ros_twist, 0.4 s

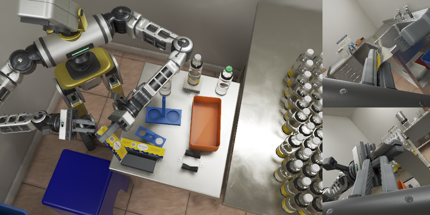R 456 -92 366, 64 74 19, 72 -50 -48, 15. L 510 -81 362, 35 -94 0, -60 -22 -77, 2. Base. Camera 931 -81 1393, -37 21 -90, 49 87 0

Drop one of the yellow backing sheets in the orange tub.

right_twist: {linear: {x: -0.017, y: -0.016, z: 0.029}, angular: {x: 0.22, y: 1.04, z: -0.57}}
right_gripper: {position: 0.015}
left_twist: {linear: {x: 0.000, y: 0.000, z: 0.000}, angular: {x: 0.00, y: 0.00, z: 0.00}}
left_gripper: {position: 0.000}
cmd_vel: {linear: {x: 0.000, y: 0.000}, angular: {z: 0.000}}
